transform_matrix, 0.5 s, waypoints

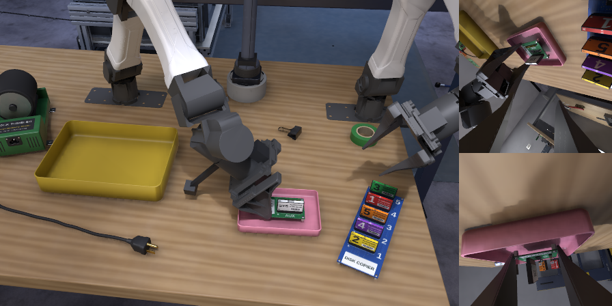R 402 68 27, -2 74 -67, -100 -3 0, 49. L 381 248 140, 20 -78 -60, 71 54 -46, 50. Camera 952 61 644, -74 -8 -67, -11 99 0
right matrix: 0.024 -0.999 -0.023 0.402 -0.668 -0.033 0.743 0.068 -0.743 -0.002 -0.669 0.027; gripper: 0.049
left matrix: -0.677 0.707 0.204 0.381 0.329 0.540 -0.775 0.248 -0.658 -0.458 -0.598 0.140; gripper: 0.050

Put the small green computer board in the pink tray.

right matrix: 0.023 -1.000 -0.017 0.403 -0.663 -0.028 0.748 0.070 -0.748 -0.006 -0.664 0.018; gripper: 0.039
left matrix: -0.677 0.707 0.204 0.381 0.329 0.539 -0.775 0.248 -0.658 -0.458 -0.598 0.140
